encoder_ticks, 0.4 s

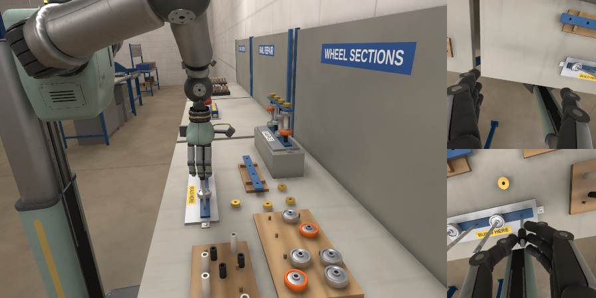R joints 108 38 -119 130 -67 1 -79, 385 -169 152, -4 0 -100, -23 -97 1, 13, tips 0 -15 145, 23 13 146, 0 16 147, -23 13 146. L joints 147 57 -140 125 -75 23 -121, 424 331 302, 1 0 -100, 0 -100 0, 126, tips 0 76 145, 23 -74 147, 0 -74 147, -23 -74 147. Torso joints 845. Base. Camera 332 -915 488, 15 93 -35, 98 -17 -5
3273,2481,690,3523,1284,2063,1150,13,0,-15,145,23,13,146,0,16,147,-23,13,146,3724,2692,455,3474,1197,2310,669,126,0,76,145,23,-74,147,0,-74,147,-23,-74,147,845,0,0,2048

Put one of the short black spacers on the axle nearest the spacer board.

3200,2454,668,3345,1303,2230,965,10,0,-14,145,23,13,146,0,13,146,-23,13,146,3724,2693,454,3474,1196,2310,669,126,0,76,145,23,-74,147,0,-74,147,-23,-74,147,845,0,0,2048
